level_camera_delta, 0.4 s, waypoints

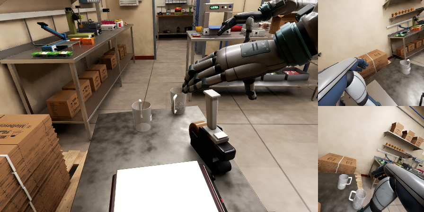R 301 134 828, -46 87 -16, -81 -34 47, 93, tips 15 -10 122, 21 103 119, 4 105 123, -13 105 119, -28 101 98. L 121 162 366, -14 90 42, 97 21 -13, 93, tips 15 24 116, 21 -115 112, 4 -116 116, -13 -116 113, -28 -110 92. Camera 1265, -1 48 88, 100 2 0

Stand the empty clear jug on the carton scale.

R500500500500500500500 L439530564524498483500t501496501i500503502m500503502r500500500l500500500
